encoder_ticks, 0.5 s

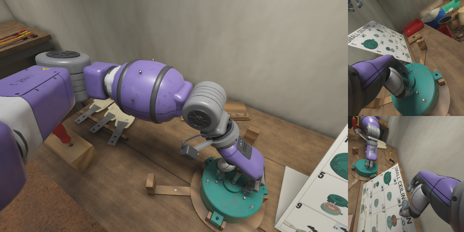R joints 101 75 -43 99 108 -88 -26, 463 -332 322, 0 0 -100, 61 79 0, 16, tips 17 25 106, 17 69 108, 6 43 74, -10 40 66. L joints 97 45 -85 125 74 -53 -3, 374 7 89, 0 0 -100, -14 99 0, 37, tips 16 -20 124, 24 -73 125, 6 -73 125, -10 -43 56. Torso joints 412. Base. Head 32 47. Camera 161 42 492, 58 36 -73, 53 -85 0
3198,2900,1562,3170,3277,1043,1756,16,17,25,106,17,69,108,6,43,74,-10,40,66,3153,2557,1079,3472,2893,1441,2014,37,16,-20,124,24,-73,125,6,-73,125,-10,-43,56,412,0,0,2048,2415,2582

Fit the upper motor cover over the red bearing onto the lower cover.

3198,2900,1562,3169,3277,1043,1756,16,17,25,106,17,69,108,6,43,74,-10,40,66,3148,2556,1077,3473,2884,1442,2021,38,16,-19,124,24,-74,125,7,-74,125,-10,-43,56,412,0,0,2048,2415,2582
